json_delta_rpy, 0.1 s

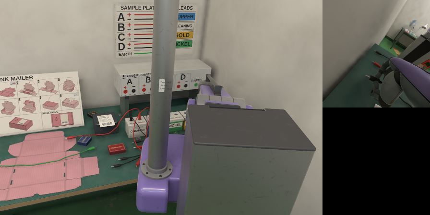R 671 -159 33, 10 -14 -99, -94 -34 -5, 0, tips 16 36 105, 20 56 103, 6 33 78, -8 29 70, -16 30 61. Base. Camera -641 176 819, 88 -1 -47, 2 -100 5

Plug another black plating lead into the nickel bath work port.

{"arm": {"position": {"x": -12.6, "y": 15.1, "z": 11.8}, "rotation": {"roll": 2.1, "pitch": -1.3, "yaw": -0.2}, "middle": {"middle_x": -0.4, "middle_y": -0.2, "middle_z": -1.2}, "ring": {"ring_x": 0.0, "ring_y": -0.3, "ring_z": -1.1}, "little": {"little_x": -0.4, "little_y": 0.0, "little_z": -0.9}}}
